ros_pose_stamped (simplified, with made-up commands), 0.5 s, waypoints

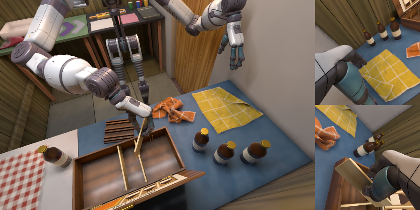R 834 26 172, 36 -11 -93, 34 94 2, 1, tips 22 47 153, 30 68 154, 6 68 155. L 569 540 242, 0 0 -100, -100 0 0, 119, tips 21 13 152, 30 -130 154, 6 -130 154. Base. Camera 1138 54 717, -61 10 -79, 23 97 -6
right_pose: {position: {x: 0.8338, y: 0.0258, z: 0.1716}, orientation: {x: 0.172, y: 0.966, z: -0.024, w: 0.191}}
right_gripper: {position: 0.0008}
right_thumb: {thumb_x: 0.0217, thumb_y: 0.0467, thumb_z: 0.1527}
right_index: {index_x: 0.0302, index_y: 0.0681, index_z: 0.1545}
right_middle: {middle_x: 0.0058, middle_y: 0.0677, middle_z: 0.1546}
left_pose: {position: {x: 0.5691, y: 0.5403, z: 0.2422}, orientation: {x: -0.707, y: 0.707, z: 0.000, w: 0.000}}
left_gripper: {position: 0.1190}
left_thumb: {thumb_x: 0.0214, thumb_y: 0.0135, thumb_z: 0.1519}
left_index: {index_x: 0.0300, index_y: -0.1296, index_z: 0.1536}
left_middle: {middle_x: 0.0058, middle_y: -0.1301, middle_z: 0.1545}
base: {forward: 0.0000, left: 0.0000, turn_left: 0.000}

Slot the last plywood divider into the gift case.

right_pose: {position: {x: 0.9000, y: 0.0697, z: 0.1587}, orientation: {x: -0.066, y: 0.976, z: 0.018, w: 0.206}}
right_gripper: {position: 0.0000}
right_thumb: {thumb_x: 0.0232, thumb_y: 0.0609, thumb_z: 0.1477}
right_index: {index_x: 0.0297, index_y: 0.0593, index_z: 0.1513}
right_middle: {middle_x: 0.0061, middle_y: 0.0626, middle_z: 0.1523}
left_pose: {position: {x: 0.5690, y: 0.5404, z: 0.2421}, orientation: {x: -0.707, y: 0.707, z: 0.000, w: 0.000}}
